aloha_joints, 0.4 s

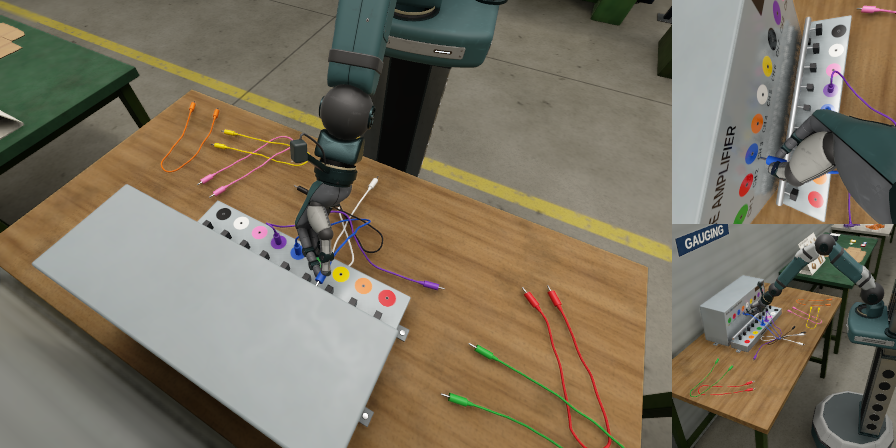R joints -2 43 100 -1 132, 731 33 986, 79 47 -39, -4 -60 -80, 2, tips 16 34 124, 16 57 126, 7 44 65. Torso joints 709. Camera 929 135 1447, -51 -20 -83, -35 94 -1
[-0.026, 0.755, 1.742, -0.009, 2.303, 0.02, 0.016, 0.034, 0.124, 0.016, 0.057, 0.126, 0.007, 0.044, 0.065, 0.709]

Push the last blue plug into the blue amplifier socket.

[-0.026, 0.764, 1.735, -0.020, 2.314, 0.00, 0.017, 0.039, 0.123, 0.016, 0.051, 0.124, 0.007, 0.044, 0.065, 0.709]
